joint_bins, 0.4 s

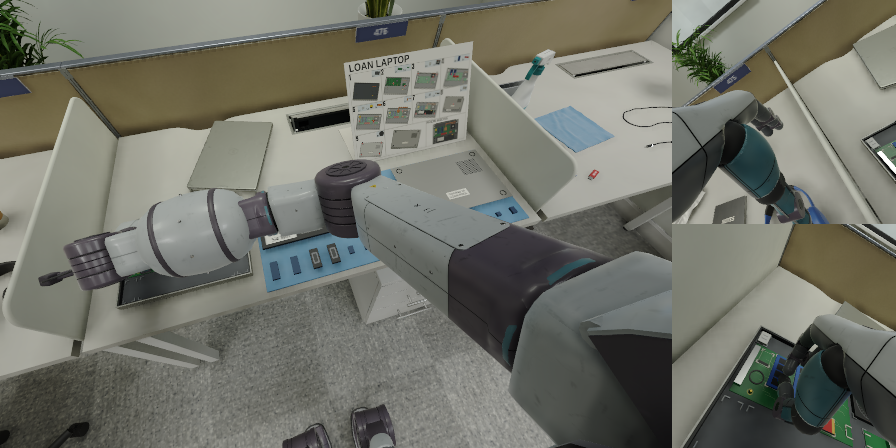R joints 81 -5 -93 84 19 -84 97, 611 353 788, 4 12 -99, 100 -2 4, 3, tips 24 42 133, 27 75 135, 9 56 79. L joints 34 50 17 106 52 -88 2, 642 580 1022, 0 0 -100, -100 0 0, 119, tips 21 13 152, 30 -130 154, 6 -130 154. Torso joints 485. Base. Head -17 58. Camera 179 -19 1434, 51 -15 -85, -29 -96 0

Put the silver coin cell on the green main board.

124 113 126 104 125 135 129 0 128 128 128 128 128 128 128 128 128 128 128 128 128 128 128 128 255 128 128 128 128 128 128 128 128 128 128 128 128 128 128 128
